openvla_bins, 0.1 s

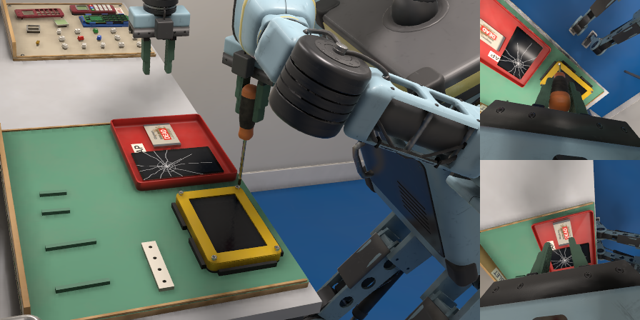R -168 -189 1326, -11 84 53, 93 -11 36, 34. L 17 -86 1133, -11 84 53, 74 42 -52, 29. Base. Camera 708, 13 -85 -52

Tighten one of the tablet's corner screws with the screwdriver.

128 128 128 128 128 128 79 128 128 128 133 94 107 0 128 128 128
